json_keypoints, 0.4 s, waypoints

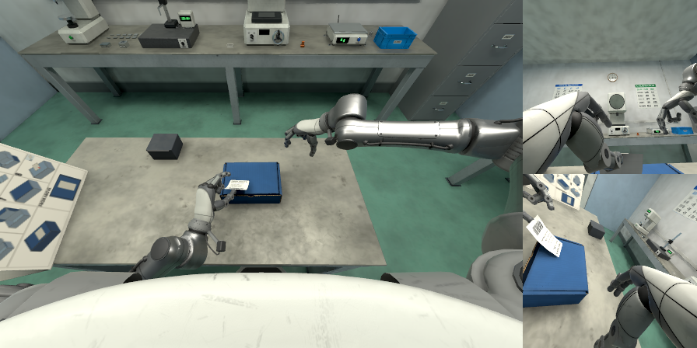R 584 -148 169, 1 0 -100, 58 81 0, 84, tips 10 1 134, 26 101 135, 7 101 135, -11 43 72. L 422 104 177, 76 -52 -40, -58 -27 -77, 30, tips 13 -17 134, 17 -81 136, 7 -47 80, -11 -43 71. Base. Head 0 56. Camera 124 -1 677, 56 0 -83, 0 -100 0
{"right": {"points": [583.3, -148.0, 289.3, 553.7, -190.7, 169.2, 614.6, -105.9, 169.4], "thumb": [10.4, 0.6, 133.8], "index": [25.8, 101.2, 135.3], "middle": [6.8, 101.0, 135.4], "ring": [-10.7, 43.3, 71.5]}, "left": {"points": [330.7, 165.9, 224.9, 407.1, 97.1, 158.0, 436.4, 110.5, 196.6], "thumb": [13.1, -17.4, 134.1], "index": [16.5, -80.8, 135.6], "middle": [7.1, -46.9, 80.0], "ring": [-10.8, -43.4, 71.0]}, "base": [0.0, 0.0, 0.000], "head": [0.001, 0.978]}

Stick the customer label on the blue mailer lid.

{"right": {"points": [583.5, -148.1, 290.0, 554.0, -189.9, 169.6, 615.1, -105.9, 170.3], "thumb": [10.6, 1.1, 133.7], "index": [25.8, 101.2, 135.1], "middle": [6.8, 101.2, 135.4], "ring": [-10.7, 43.3, 70.9]}, "left": {"points": [349.1, 177.8, 222.7, 411.6, 97.6, 154.2, 443.9, 106.1, 192.5], "thumb": [13.3, -17.5, 134.1], "index": [16.5, -80.9, 135.5], "middle": [6.3, -47.0, 79.2], "ring": [-10.7, -43.4, 71.1]}, "base": [0.0, -0.4, 0.000]}
